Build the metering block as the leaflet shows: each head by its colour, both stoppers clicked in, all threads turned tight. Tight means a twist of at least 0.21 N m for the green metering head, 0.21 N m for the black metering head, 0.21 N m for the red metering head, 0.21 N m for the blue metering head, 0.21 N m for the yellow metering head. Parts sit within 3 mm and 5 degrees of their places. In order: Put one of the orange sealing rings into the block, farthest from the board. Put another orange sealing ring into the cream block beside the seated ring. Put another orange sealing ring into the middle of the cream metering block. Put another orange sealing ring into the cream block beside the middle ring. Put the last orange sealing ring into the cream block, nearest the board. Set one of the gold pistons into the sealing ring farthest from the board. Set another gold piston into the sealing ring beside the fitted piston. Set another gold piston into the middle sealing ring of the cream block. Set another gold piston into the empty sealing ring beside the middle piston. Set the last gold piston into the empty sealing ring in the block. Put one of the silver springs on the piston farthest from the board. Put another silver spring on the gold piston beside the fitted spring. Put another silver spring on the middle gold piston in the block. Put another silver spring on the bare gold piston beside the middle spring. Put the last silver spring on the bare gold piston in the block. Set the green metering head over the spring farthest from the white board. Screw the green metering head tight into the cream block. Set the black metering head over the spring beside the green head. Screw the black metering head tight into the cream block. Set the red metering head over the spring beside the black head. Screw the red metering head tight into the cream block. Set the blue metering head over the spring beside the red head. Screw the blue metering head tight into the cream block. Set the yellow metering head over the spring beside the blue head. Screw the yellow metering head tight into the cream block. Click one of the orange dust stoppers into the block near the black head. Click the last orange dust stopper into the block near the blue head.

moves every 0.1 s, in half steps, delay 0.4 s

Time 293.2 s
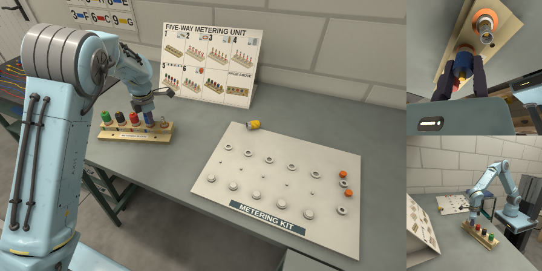C545 R446637400500600500560500420029e446543329

R500502498498526500500
R496502496500552502500
R492502497500580502500
R488502499500602502500
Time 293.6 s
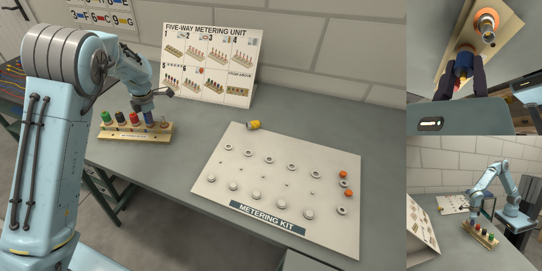C545 R446637400500600500560500420028e446543330

R488502501500612502500
R488502503502614502500
R489502507502612502500e455500508
R491502509502612502500
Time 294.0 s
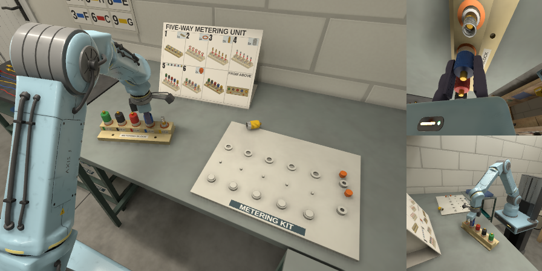C545 R444637399500600500517500401028e443542330

R493502511502610500500
R495502512502612500500
R497502514500612500500
R499502514500612502500
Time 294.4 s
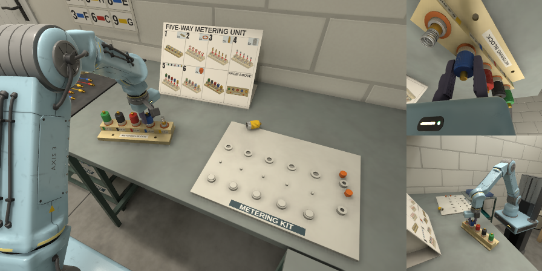C545 R441638400500600499437499423028e434542331

R503502514500612502500
R505502514500612502500e459518516
R509502511500612502500
R511502511500612502500
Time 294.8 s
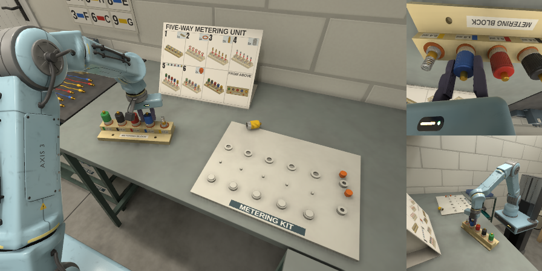C545 R440638403500600500400500497028e425543334

R513502507500612502500
R512502505500612502500
R514502503500612502500
R514502499500612502500
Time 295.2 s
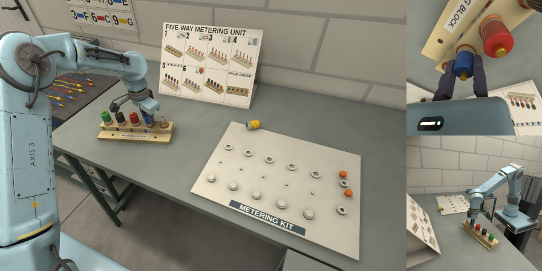C545 R441638405500600500432500573028e417547337

R514502497502610502500e463526513
R511502493502610500500
R511502491500614500500
R509502489500614500500
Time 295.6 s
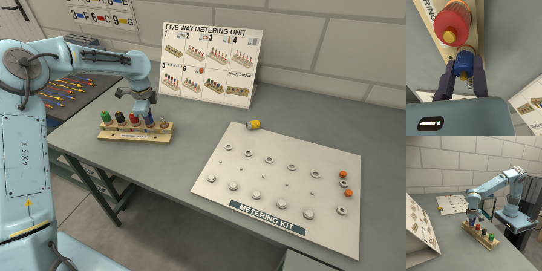C545 R444638406500600499511501599028e410552340

R507502487500610500500
R503502488500610500500
R501502486500610500500
R497502486500612500500
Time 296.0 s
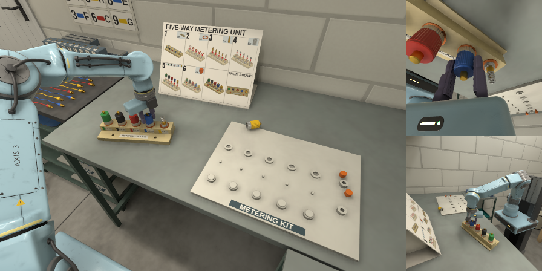C545 R446637405500600500582500557028e402558343

R495502486500612500500
R493502489500606500500e459552514
R493502495500568500500
hold
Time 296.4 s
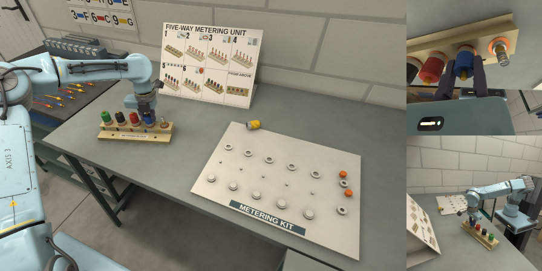C545 R447637402500600500597500477028e393564345

hold
hold
R496502498500530500500
R494502497500554502500
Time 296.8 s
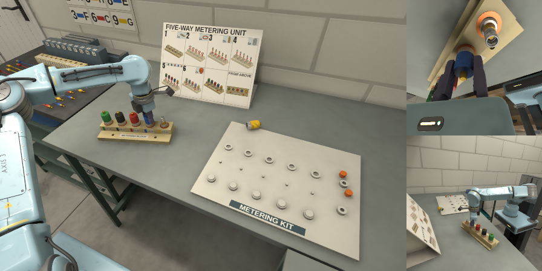C545 R446637400500600500566500425029e386573347

R494502497500540500500
hold
hold
R500502500500502502510
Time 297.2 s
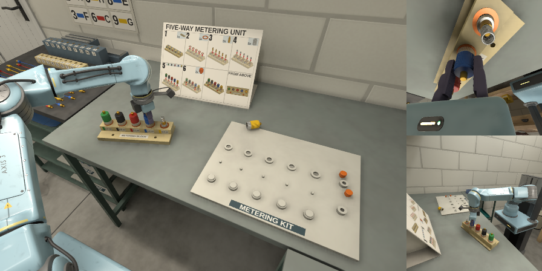C545 R445637400500600500554500416029e384575348

R500502500500502502508
R500502502500502500500
hold
R500500502
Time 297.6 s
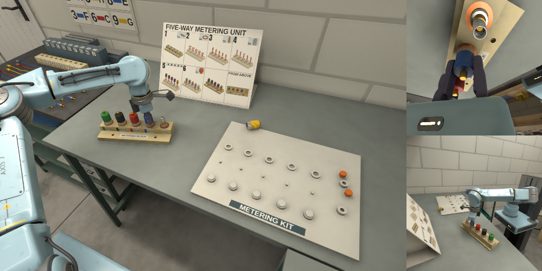C545 R445637400500600500545500411029e383577348

R500496500
R502490498
R502476498
R508464499
R530460497502502504500
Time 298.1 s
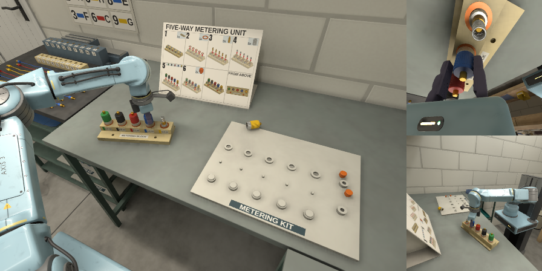C545 R445638400500600500544500410036e383577348

R558464495505504506500
R584472494507504509500
R598484493509504511500
R610490492509506511500
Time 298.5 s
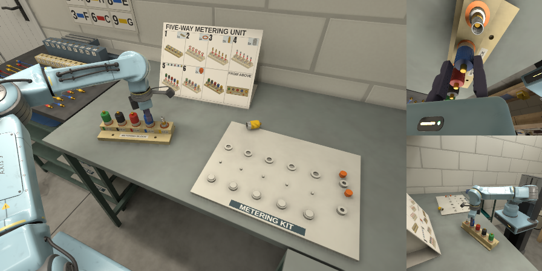C545 R445633399500600500544500410036e384574347

R610494492509506509500
R612496492509508509500
R610498490509508511500
R612498490509508511500
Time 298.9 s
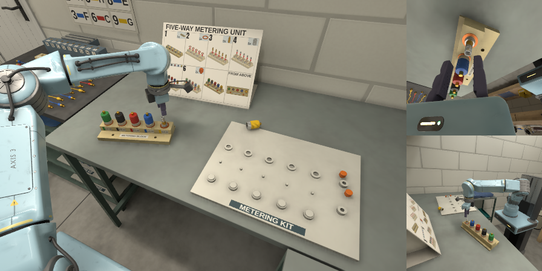C545 R459627399495600504542506409036e399568350

R612500492509508509500
R610502492507508511500
R610502492507508511500
R612502492509508511500
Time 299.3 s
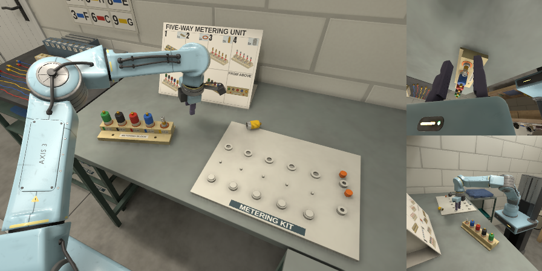C545 R487626397486598512535516408036e423567353

R610506492509508511500
R604510493507508509500
R594512496507508509500
R580520499505506510500
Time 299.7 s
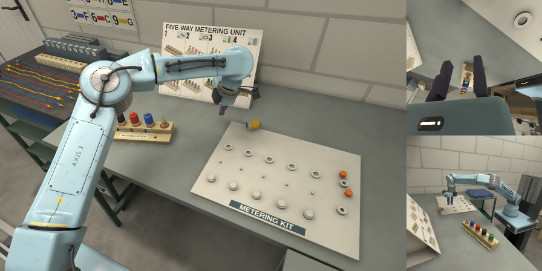C545 R511626395478596518527524407036e449571351

R568530500505506508500
R543538504505504506500
R515542509
R501536508
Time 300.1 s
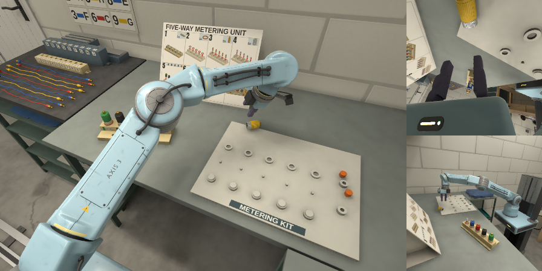C545 R534628394472593525520531407036e476581344

R497520506
R498506502
hold
hold
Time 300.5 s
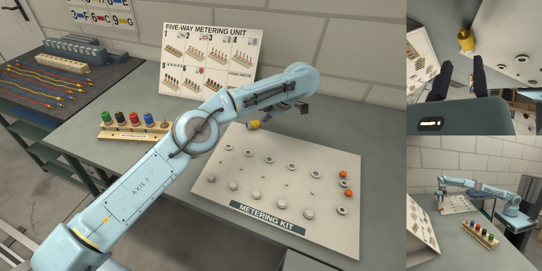C545 R544636394468591528516534407036e491593337

hold
R496514504498502504500
R493526509
R491532511498500504500
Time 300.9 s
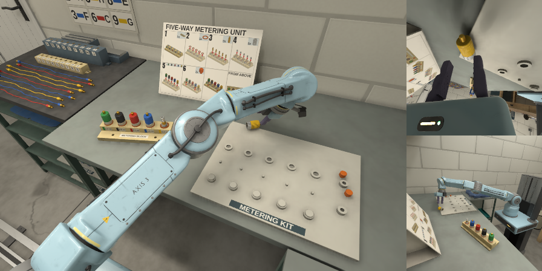C545 R544638395468591528516534407036e491594338

R489530511
R491530509
R489526509
R493518509
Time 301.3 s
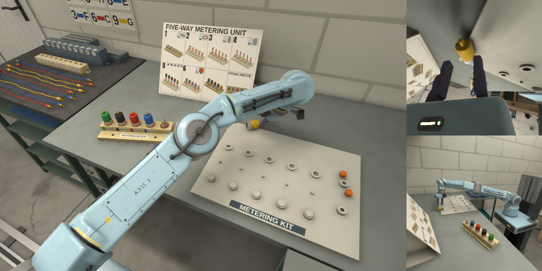C545 R543642396467590527514533407036e491596338

R496510504
R498504502
hold
hold
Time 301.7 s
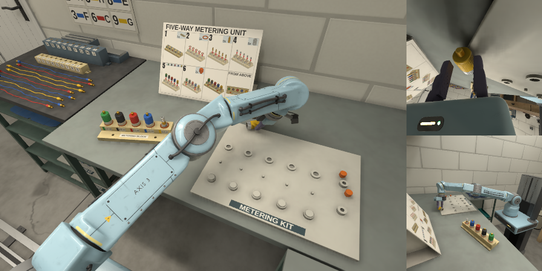C545 R540648398466590527514533407036e489599340

hold
R500500500500500500484
hold
hold
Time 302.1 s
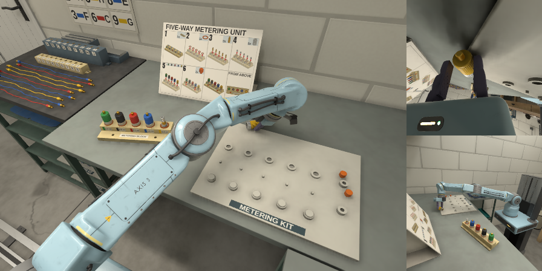C545 R540649399466590527514533407036e489599341

hold
hold
hold
R500496500
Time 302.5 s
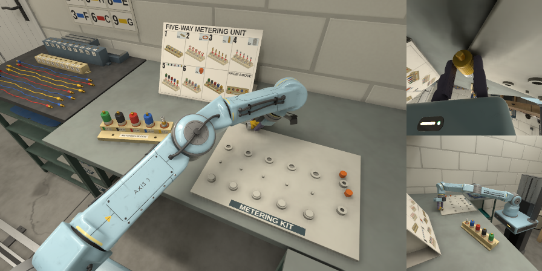C545 R540649399466590527514533407029e489599341

R500482500
R500462500
R494440499504500498500
R488428499506498495500e471452511
R476438502509494489500e446442523
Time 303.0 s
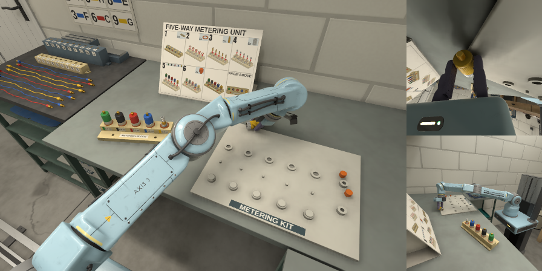C545 R540648399466590527514533407029e489599341

R470458503513494487500
R462462501515494487500
R458468500516492482500
R450476502520490478500
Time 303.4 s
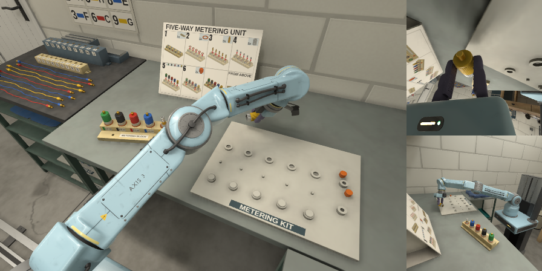C545 R539636399467590529515535408029e486592341

R444482503520488474500
R436484502521488470500
R428488502525486466500e386446506
R422490503527484463500e383452498
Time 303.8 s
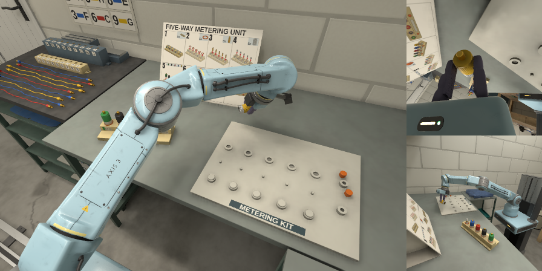C545 R531628399476589538525544413029e469577346

R422492503525486462500e387458492
R420494501524488460500e388464486
R416496504524488458500e390472482
R418496503522488456500e392486484
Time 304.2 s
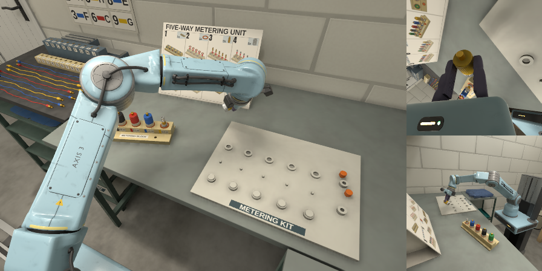C545 R517624400491585553544551426029e445564348

R418496501520488456500e392500488
R418498501520490456500e387518492
R420498503520492456500e381540497
R422496503520494454500
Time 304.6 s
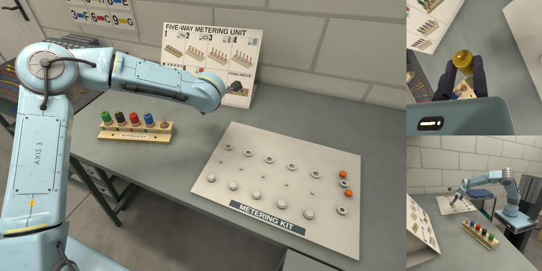C545 R499623400510572568566547441029e421556345

R422496503518494454500
R428498502515496461500
R438498502513498465500
R450502502511498471500
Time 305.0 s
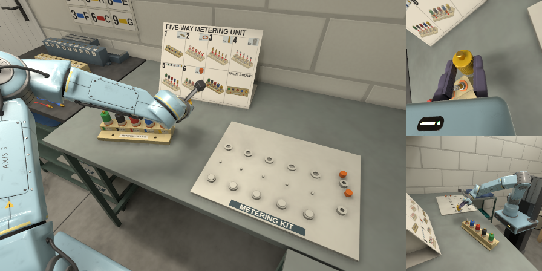C545 R481622400525555580583529453029e396560343

R468510503508500481500
R484512501505500490500
R494510499
hold
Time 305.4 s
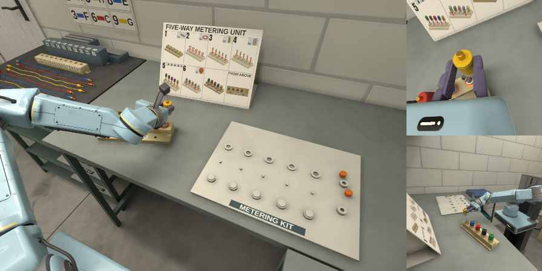C545 R465621400537535586591507458029e371576341

hold
hold
R500504502498500500500
R498510502496500500500
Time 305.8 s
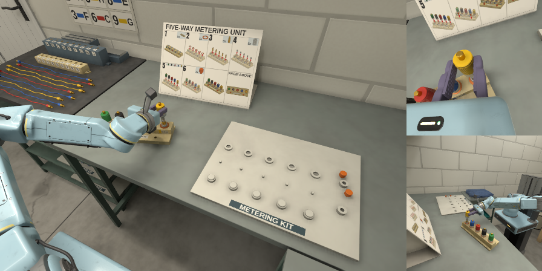C545 R461623400540527588591500459029e364587340

R498514500
R500518500
R502524500e499530510
R500528500
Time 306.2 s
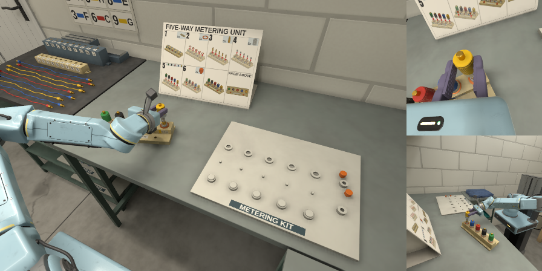C545 R461624401540528587591500459029e364587340

R498526500
R500520500
R500514500
R500508500
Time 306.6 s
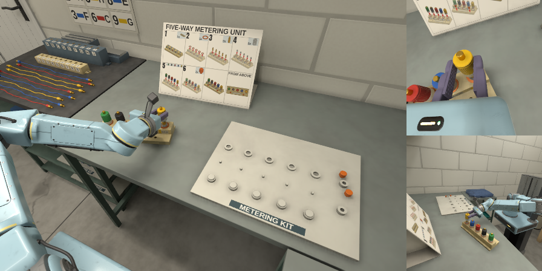C545 R461628401540529587591499459029e364590341

R500506500
hold
R500504500
R500506500
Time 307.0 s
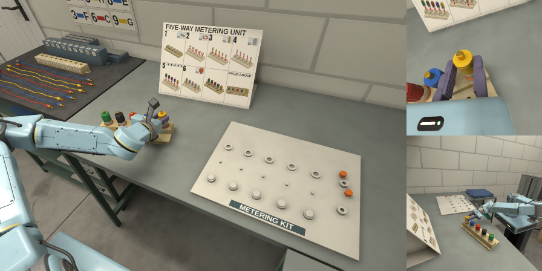C545 R461632401540529587591499459029e363595343

hold
hold
R500502500500500500510
R500500500500500500508
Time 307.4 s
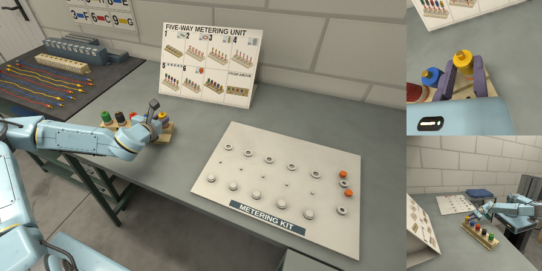C545 R461633400540529587591500459029e363596343

R504500498
R506500497496498502500
R504502502484484505500
R503502508473468510500
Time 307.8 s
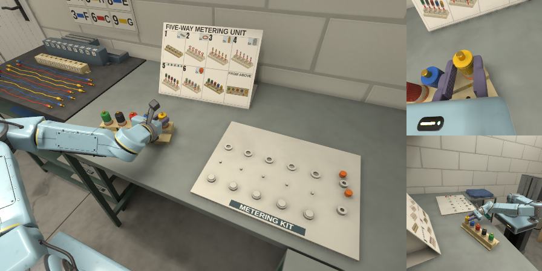C545 R461634400540529587591499459031e363596343

R501504508465458511500e582416521
R499504508463448507500e590418518
R497502510464440503500e602422515
R497502508464436501500e605428509
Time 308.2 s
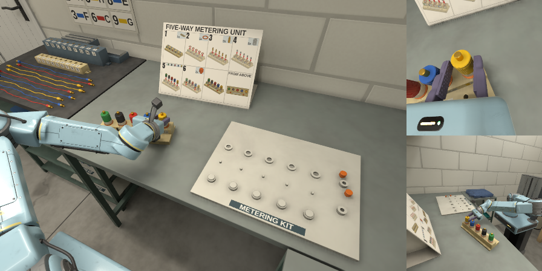C545 R461634401531537588594499467037e367592344

R495502509461432495500e602432501
R495500509461428489500
R493500509462424483500
R491502507462416475500
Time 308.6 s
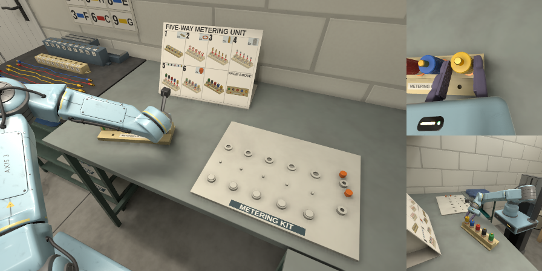C545 R461635403496561579600499506037e386575349

R490504505461410467500
R490504505466406457500
R490504503475404450500
R490502503485402445500
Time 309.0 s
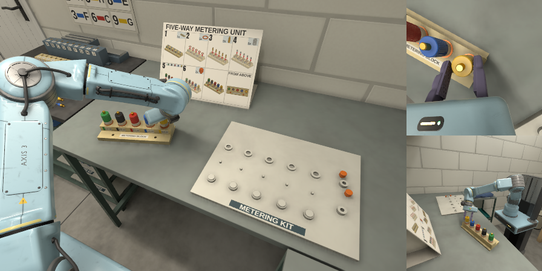C545 R459636405467582547581499559037e405564349

R490502501493400446500
R486500497501396466500e466482481
R483500493501390488500
R487502489500386496500
